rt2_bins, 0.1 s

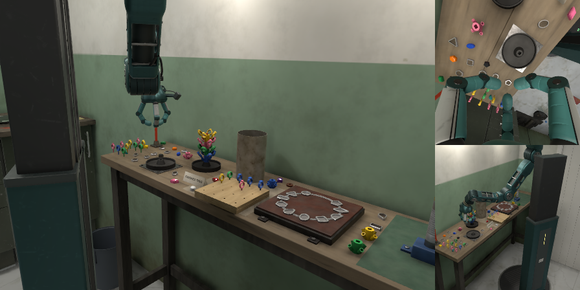R 154 502 995, 0 0 -100, -87 -50 0, 25, tips 0 -21 136, 18 10 136, -18 11 136. Base. Camera -3 -682 1254, 31 91 -27, 95 -32 3

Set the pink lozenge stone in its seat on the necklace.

0 130 110 118 128 128 109 211 128 128 128 128 128 128 128 128 128 128 128 128
